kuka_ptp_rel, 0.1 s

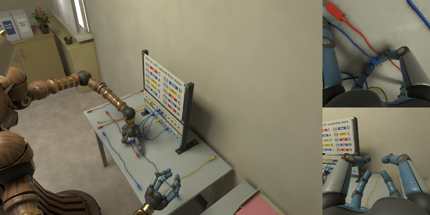R joints 85 81 -128 111 80 47 122, 703 -386 1051, 88 41 26, 46 -56 -68, 50, tips 0 -35 179, 34 0 179, 0 35 179, -35 0 179. L joints 39 77 -108 99 74 -74 74, 651 141 780, -1 0 -100, -98 -17 1, 19, tips 0 19 162, 146 0 158, 0 -20 162, -146 0 158. Torso joints 323. Base. Camera 374 -921 2049, 33 68 -65, 91 -42 2

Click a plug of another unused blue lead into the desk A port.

R: GRIP(50.1)
L: GRIP(14.3)
L: SET_thumb({thumb_x 0.0, thumb_y 5.1, thumb_z -0.6})
